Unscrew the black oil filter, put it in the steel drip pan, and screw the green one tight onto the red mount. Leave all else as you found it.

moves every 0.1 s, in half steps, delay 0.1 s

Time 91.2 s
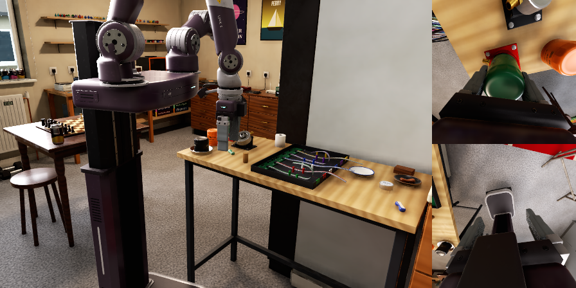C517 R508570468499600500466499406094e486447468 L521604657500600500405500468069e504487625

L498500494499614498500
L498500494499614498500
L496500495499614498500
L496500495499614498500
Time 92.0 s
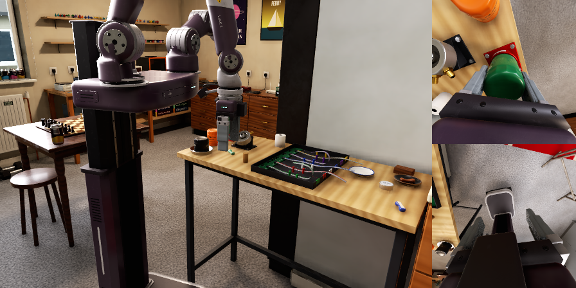C517 R508570468499600500466499406094e486447468 L521604657500600500467500595069e504487624

L497500497500614500500
L497500497500614500500
L497500497500614500500
L497500497500612500500
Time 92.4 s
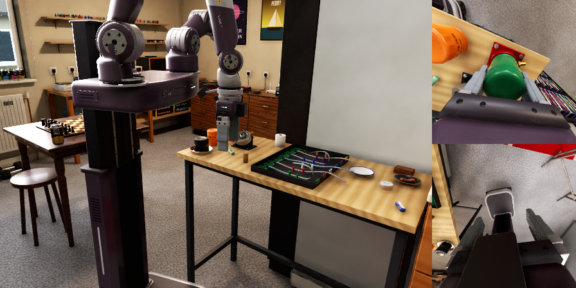C517 R508570468499600500466499406094e486447468 L521604657500600500557500582069e504487624

L497500497500614500500
L497500497500614500500
L497500497500614500500
L497500497500606500500
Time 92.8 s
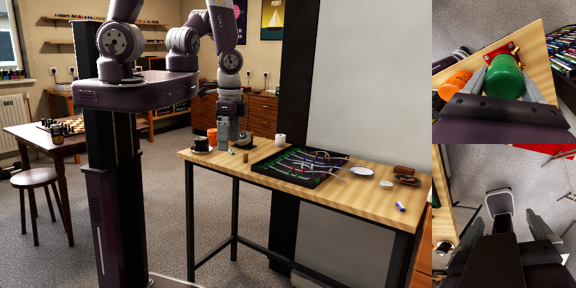C517 R508570468499600500466499406094e486447468 L521604657500600500599500513069e504487624

L497500497500568500500
L497500497500526500500
hold
hold
